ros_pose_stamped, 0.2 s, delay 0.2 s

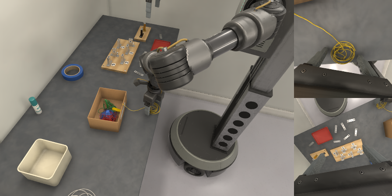R 510 89 331, 0 0 -100, 0 100 0, 110. L 369 394 16, 0 0 -100, -17 -99 0, 88. Camera 212 991 790, 20 -62 -76, -93 -37 6
right_pose: {position: {x: 0.5104, y: 0.0888, z: 0.3315}, orientation: {x: 0.000, y: -1.000, z: 0.001, w: 0.000}}
right_gripper: {position: 0.1100}
left_pose: {position: {x: 0.3691, y: 0.3938, z: 0.0161}, orientation: {x: 0.997, y: -0.083, z: -0.002, w: 0.002}}
left_gripper: {position: 0.0881}

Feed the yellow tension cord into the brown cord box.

right_pose: {position: {x: 0.5103, y: 0.0887, z: 0.3315}, orientation: {x: 0.000, y: -1.000, z: 0.000, w: 0.000}}
left_pose: {position: {x: 0.3690, y: 0.3935, z: 0.0112}, orientation: {x: 0.997, y: -0.083, z: -0.001, w: 0.000}}
left_gripper: {position: 0.0339}
